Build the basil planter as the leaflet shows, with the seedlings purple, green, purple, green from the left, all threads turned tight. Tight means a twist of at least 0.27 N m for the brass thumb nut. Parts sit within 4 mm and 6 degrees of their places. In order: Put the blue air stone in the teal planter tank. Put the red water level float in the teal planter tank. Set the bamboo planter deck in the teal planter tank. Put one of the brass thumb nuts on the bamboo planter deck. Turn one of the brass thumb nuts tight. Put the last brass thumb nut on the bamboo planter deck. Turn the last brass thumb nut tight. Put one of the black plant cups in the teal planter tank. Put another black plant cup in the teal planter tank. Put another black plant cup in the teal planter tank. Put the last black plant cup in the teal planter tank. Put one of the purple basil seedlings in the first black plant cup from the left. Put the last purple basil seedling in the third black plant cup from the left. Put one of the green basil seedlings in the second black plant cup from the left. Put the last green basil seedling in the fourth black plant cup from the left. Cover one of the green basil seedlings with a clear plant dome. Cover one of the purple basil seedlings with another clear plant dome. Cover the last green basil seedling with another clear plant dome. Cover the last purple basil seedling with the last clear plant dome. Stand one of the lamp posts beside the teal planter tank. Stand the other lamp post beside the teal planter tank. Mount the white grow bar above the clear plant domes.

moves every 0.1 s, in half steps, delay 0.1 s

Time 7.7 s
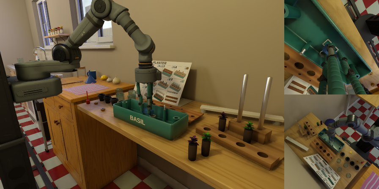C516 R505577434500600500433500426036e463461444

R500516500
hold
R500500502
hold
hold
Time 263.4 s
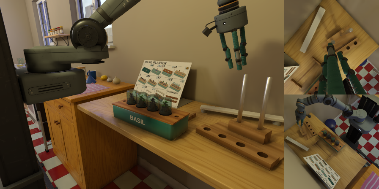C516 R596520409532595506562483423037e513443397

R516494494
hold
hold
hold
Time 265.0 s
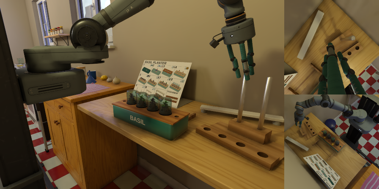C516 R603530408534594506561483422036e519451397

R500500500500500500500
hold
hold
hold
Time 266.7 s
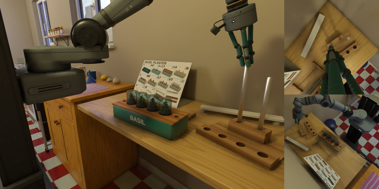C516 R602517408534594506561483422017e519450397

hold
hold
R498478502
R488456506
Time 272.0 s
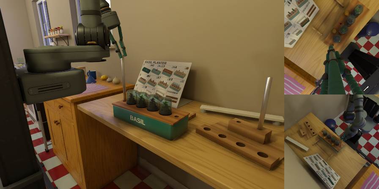C516 R476510464533594505556485419017e459420405

hold
hold
R500500498
hold
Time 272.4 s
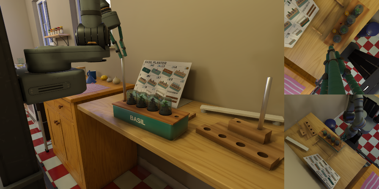C516 R477510464532595504556485419017e459420406

hold
R500496498
R498492496
R498492494
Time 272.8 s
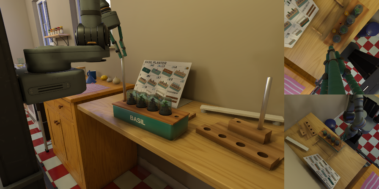C516 R476510464532595505556485419017e459420405

R498496494
R498500494
R500500498
hold
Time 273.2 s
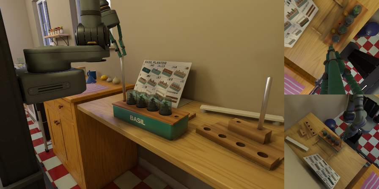C516 R476509462532595505556485419017e459420404

hold
hold
R500504500
R498510500
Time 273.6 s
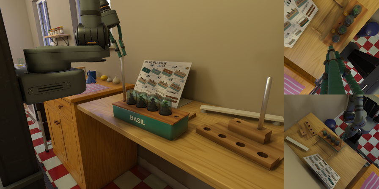C516 R476510463532595505556485419017e459420404

R498512500
R498512500
R500510500
R500510500
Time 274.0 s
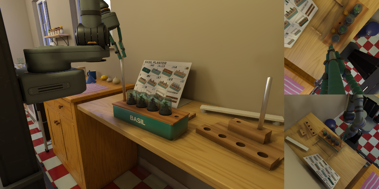C516 R476512463532594504556485419017e459420405

R500510500
R500508500
hold
hold
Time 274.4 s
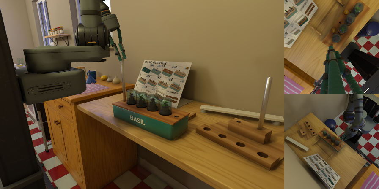C516 R476514463532595505556485419017e459420405

hold
R500514500
R500528500
R500540500
R500544500
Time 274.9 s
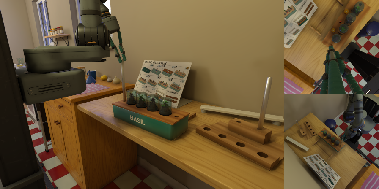C516 R476518463532594504556485419017e458420408

R500544500
R500540498
R500534496
R500526494
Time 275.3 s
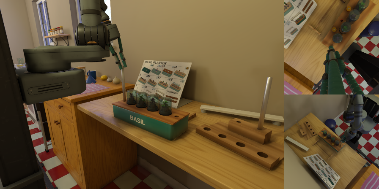C516 R476526463533594506557485419017e458421413

R500516494
hold
hold
R500500500500500500500
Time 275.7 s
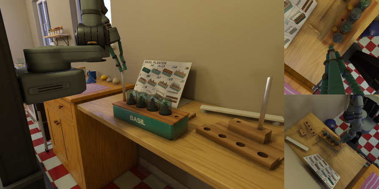C516 R476528463533594506557485419017e458421414

hold
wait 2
R500498498500500500517
hold
R500500500
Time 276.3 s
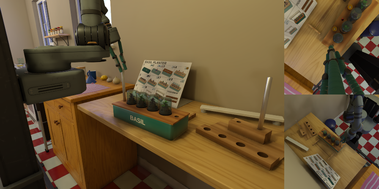C516 R476528463532594506557485419021e458421413

hold
hold
hold
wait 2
R494484496498502500500
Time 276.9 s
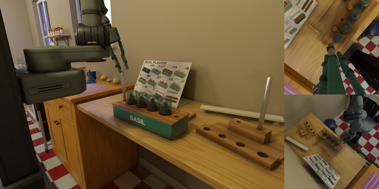C516 R476528463532594506557485419034e458421413

R490466490
R492456488498500500500
R506458484498500500504
R538474476
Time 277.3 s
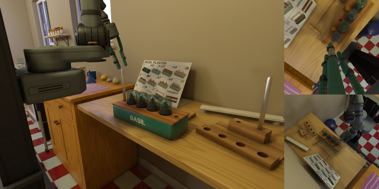C516 R474520461532594505557485419034e458420407

R570490465500500496500
R589500455
R595500451500500496500
R597500449500502494500e514500462
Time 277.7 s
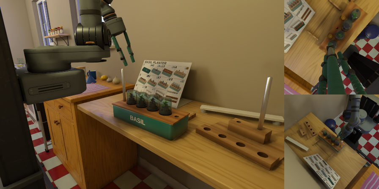C516 R489518453533594504556484419038e460420397

R597502451
R597502449500500494500
R599500451502500494500
R597500455500500494500
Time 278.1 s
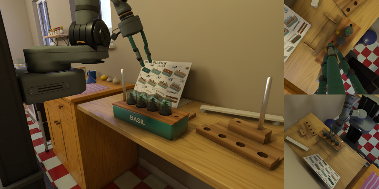C516 R508519443536593504555482419038e462420393

R599500453500500494500
R599500451500500492500
R597500451502502492500
R597500451
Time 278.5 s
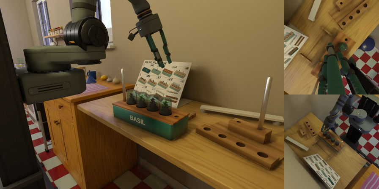C516 R531519431539592504555480419038e468421390

R597500451500500494500
R599500451500500492500
R599500453
R599500453500502494500
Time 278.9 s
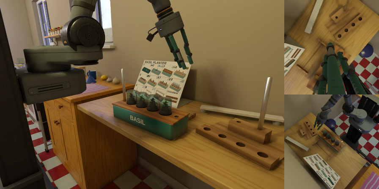C516 R549519421541591504554479418038e475423390

R599500453500502494500
R597500453500500494500
R599500453500500492500
R599500451
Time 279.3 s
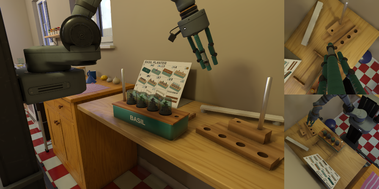C516 R573520409544590504553478418038e491430387

R597500451502502494500
R597500453502502494500
R595500455500500492500
R586500461
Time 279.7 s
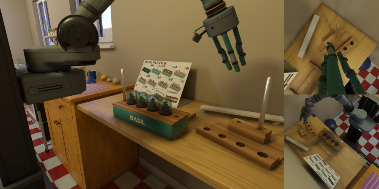C516 R591520399546589504552477418038e501436385

R570500469500500494500
R550500481
R532500488
R516498496
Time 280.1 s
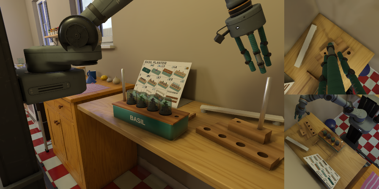C516 R606520391549587504551475418038e512445383

hold
hold
hold
R506514500
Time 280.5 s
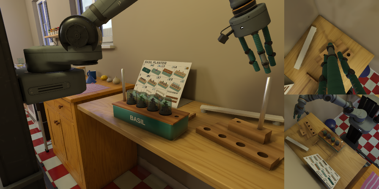C516 R608520391549587504551475418038e513446383

R512528500500502498500
R518538502
R520538504
R516530502
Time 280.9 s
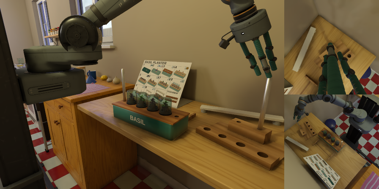C516 R610525391550587504550474417038e515449383

R512520500e510522496
hold
R500504498
hold
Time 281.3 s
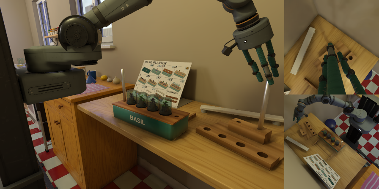C516 R613530391550586504550474417038e518453383

R500500502500500500475
hold
hold
hold
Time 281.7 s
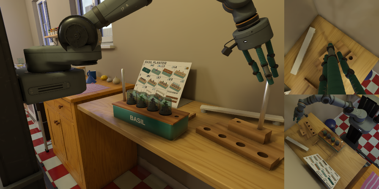C516 R613530391550586504550474417032e518453383

hold
hold
hold
hold
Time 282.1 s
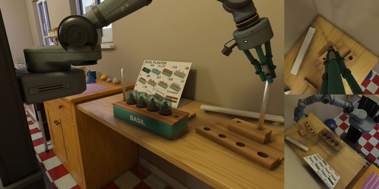C516 R613530391550586504550474417017e518453383

R500482500
R500462500
R500446500
R498446500
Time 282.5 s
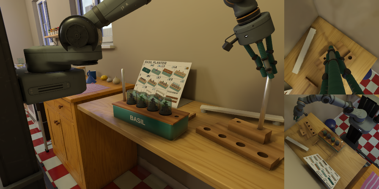C516 R613523391550586504550474417017e517451384

R500456500
R500470500
hold
R500496500
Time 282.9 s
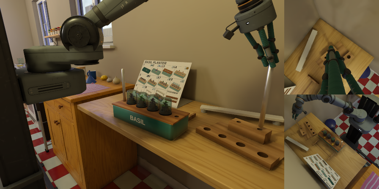C516 R613516391550586504550474417017e517450384

hold
hold
R484492502
R464486506
R432482513502498500500
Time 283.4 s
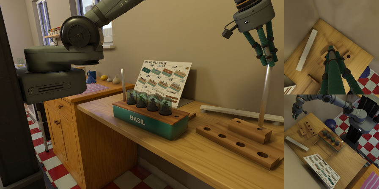C516 R611515392550586503550474417017e515448384

R406484519502498502500
R392484523
R388486523500498504500
R388486523500496504500
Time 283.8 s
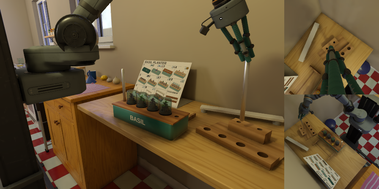C516 R591512396551586505551474418017e499435382

R388486523
R388486523500498504500
R388488523
R388488525500498506500
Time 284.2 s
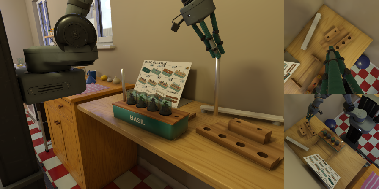C516 R567508401551586506552474419017e479424380

R392486523e420484477
R404488521500498504500
R420490517
R442494513500498504500
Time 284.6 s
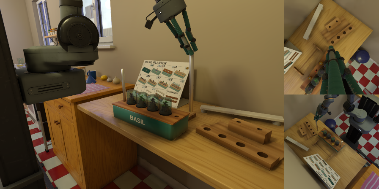C516 R545505406550586507554475419017e461420376

R464496510
R484498506
R496500502
hold
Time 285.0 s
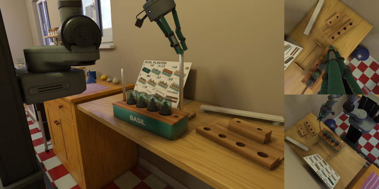C516 R538504408549587507555476420017e455420374

hold
R494510498500500502500
R488520498500500504500
R486522498500500504500
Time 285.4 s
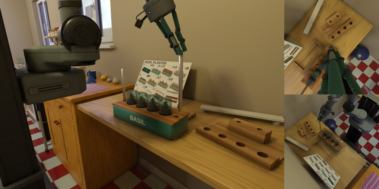C516 R537506407548588507555476420017e455420374

R490518498498498504500
R494510500
hold
hold
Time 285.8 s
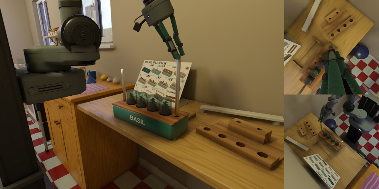C516 R536509407546589507556477420017e455420374

hold
R500502500
R502506500
R502510500
R500512500
R500510500
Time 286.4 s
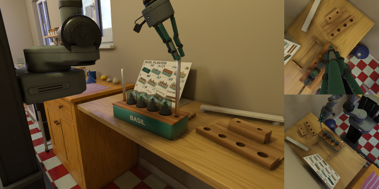C516 R536510407546589507556477420017e456420374

R500510500
R500510500
R500512500
R500508500
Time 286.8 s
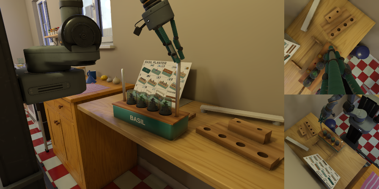C516 R536513407546589507556477420017e457420375

hold
hold
R500512500
R500528500
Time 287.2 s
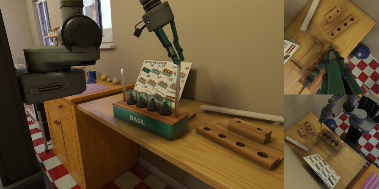C516 R536514407546589507556477420017e458420376

R502540500
R502544500e528502510
R500542500e530504506
R498538498e524504508
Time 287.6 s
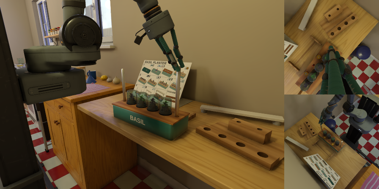C516 R536523407546589506556477420017e464421378

R498528498e518504506
R498520500e512504504
R500512500
hold
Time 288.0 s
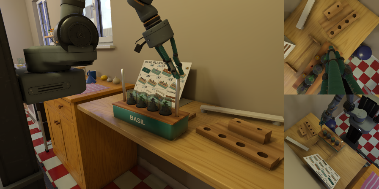C516 R536528407546589507556477421017e466421379

hold
R500500500500502500517
hold
hold
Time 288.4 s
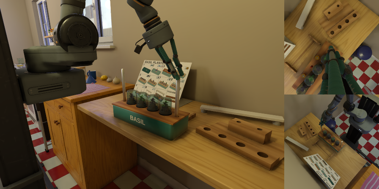C516 R536528407546589506555477420022e467421380

hold
hold
hold
hold
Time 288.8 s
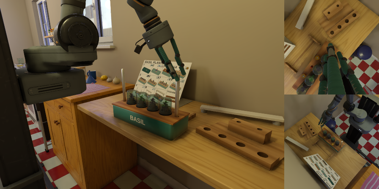C516 R536528407546589506555477420034e467421380

R492482498
R482462496
R474450496
R474450498
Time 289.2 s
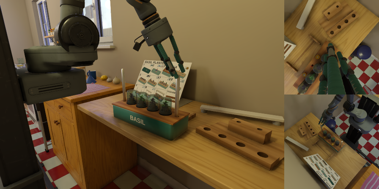C516 R534524407546588506555477420034e462421377

R486466510504502502500
R498486524506506504540
R504502532508508504540
R506510534508510504540
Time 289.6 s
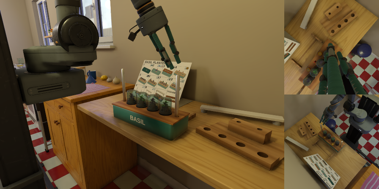C516 R531517410545589508553480418035e458420374

R504514532508510504540
R504518534510510502540
R511528548514514504500
R517538566520520508500e551510543
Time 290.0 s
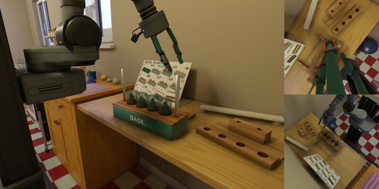C516 R532520416544589510548486413062e461420378

R523546576522524510500
R527548572524526510500
R533546566524526512500
R537546560524526512500
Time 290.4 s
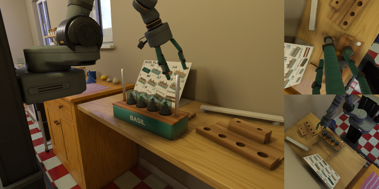C516 R538531433540590517530505405085e477425393

R543546553524526512500
R549546547522526512500
R555546541522524512500
R558546535522526512500
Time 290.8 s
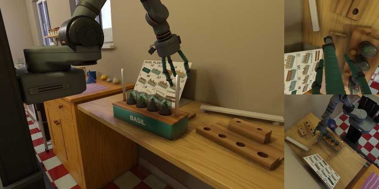C516 R546540443536590524512521403085e487430400

R562546527522526512500
R566546523522526514500
R572546517522524514500
R578546513522524516500
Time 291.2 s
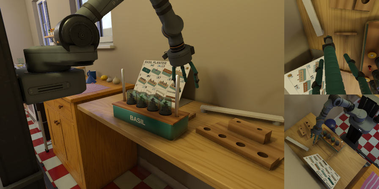C516 R561552450531590532487537408085e503448402

R582546505522526516500
R584542501520524514500
R578538497518520512500
R568530495516518512500
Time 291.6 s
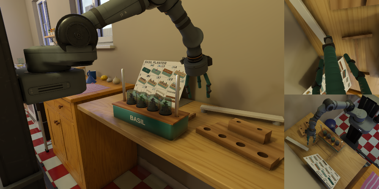C516 R578562451527588539466547418085e516463401

R548520495510514508500
R530512496506508504500
R514506498
hold
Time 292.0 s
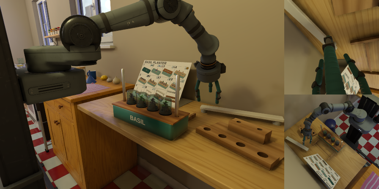C516 R586566450525587543456549425085e521470401

hold
R512508502
R528520502
R548536501
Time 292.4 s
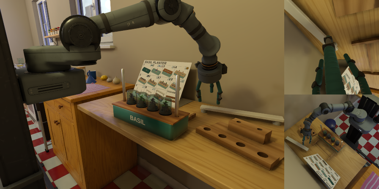C516 R588567450525587543457550425085e522471401

R560546503
R552550509
R538548516
R524544518
